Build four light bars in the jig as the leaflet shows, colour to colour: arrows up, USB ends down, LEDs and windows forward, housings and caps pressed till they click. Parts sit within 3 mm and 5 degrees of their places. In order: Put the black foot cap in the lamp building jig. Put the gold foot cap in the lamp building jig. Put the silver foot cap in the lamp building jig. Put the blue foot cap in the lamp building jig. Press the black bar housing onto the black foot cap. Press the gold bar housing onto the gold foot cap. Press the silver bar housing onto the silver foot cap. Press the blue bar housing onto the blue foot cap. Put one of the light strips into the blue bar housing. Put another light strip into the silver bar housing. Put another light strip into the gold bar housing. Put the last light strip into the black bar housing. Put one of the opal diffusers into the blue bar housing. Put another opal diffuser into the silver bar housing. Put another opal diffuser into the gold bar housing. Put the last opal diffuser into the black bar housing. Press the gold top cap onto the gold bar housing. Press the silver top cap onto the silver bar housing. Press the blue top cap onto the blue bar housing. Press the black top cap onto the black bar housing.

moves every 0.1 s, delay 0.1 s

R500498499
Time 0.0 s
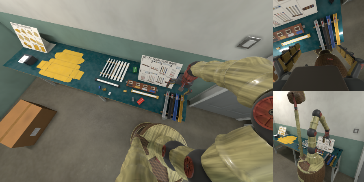C566 R579667326500600499585500448132e557527252 E531566

R503501501500499500500
R507505503500497500460
R515512509500494500460
R524519516501490500460
R533527522501487500460
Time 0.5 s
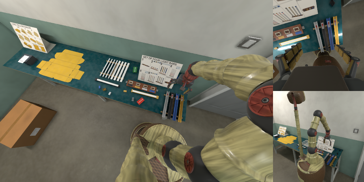C566 R584670330500600499589500454119e559528257 E531566

R539531526500484500460
R542533529500482500460
R543533529501481499460
R542533529502480499460
R542533529502480499460
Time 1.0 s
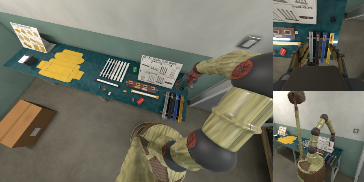C566 R605688344499600498599501484074e573541277 E531566

R542534528501479499467
R542536528501478499500
R539538526502480499500
R535540523502483499500
R528537518502487498500
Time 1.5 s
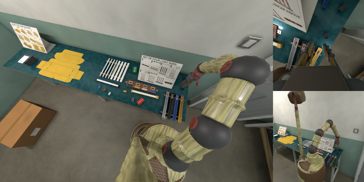C566 R626709359498600499598502521036e589561295 E531566

R521532513501492498500
R513523507501496499500
R506513503501497499500
R502505501
R500501499501499500500
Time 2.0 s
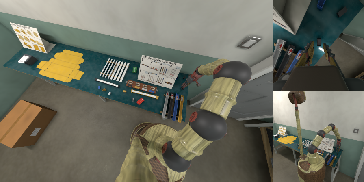C566 R633723364500600499595501533036e596576302 E531566

hold
hold
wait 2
R500498498
R500496497
hold
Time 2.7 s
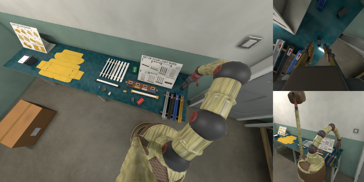C566 R634723364499600500594501533036e596577303 E531566

hold
hold
hold
R500501499500501500500
R500504499
R500508499500503500500
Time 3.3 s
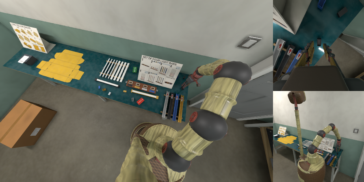C566 R634723364499600500595501532036e596577303 E531566

R501511500500504500500
R501515500500504500500
R501516500500504500500
R501516499
R501514499500501499474
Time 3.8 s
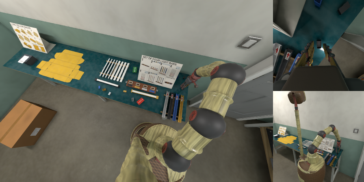C566 R634731365499600499596501526036e598582305 E531566

R500510498
R500505499
R500501499
hold
hold
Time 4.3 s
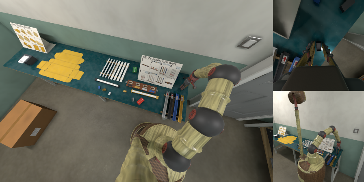C566 R634736364500600499597500525025e599586307 E531566

hold
hold
hold
R500494499
R499490498
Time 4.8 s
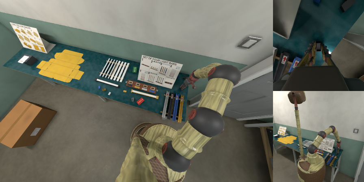C566 R634736364500600499597500525019e598586307 E531566

R495482496
R489475493500499500500
R478469488500497501500
R467468485500496501500
R457471484500494500500
